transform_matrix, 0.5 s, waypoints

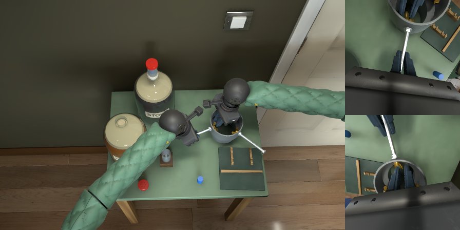R 821 96 101, -4 21 -98, 98 19 0, 11. L 791 190 85, 9 -45 -89, -98 -20 0, 8. Base. Camera 299 372 1297, 44 -8 -90, -19 -98 0
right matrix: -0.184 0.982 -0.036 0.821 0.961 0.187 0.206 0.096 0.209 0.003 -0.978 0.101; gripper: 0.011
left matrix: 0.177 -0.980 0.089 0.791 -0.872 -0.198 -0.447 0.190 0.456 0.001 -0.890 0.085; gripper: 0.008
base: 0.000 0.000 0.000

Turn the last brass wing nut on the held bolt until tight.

right matrix: -0.175 0.984 -0.035 0.805 0.962 0.178 0.206 0.092 0.208 0.002 -0.978 0.110; gripper: 0.010
left matrix: 0.165 -0.983 0.081 0.789 -0.876 -0.184 -0.445 0.189 0.452 0.003 -0.892 0.085; gripper: 0.000
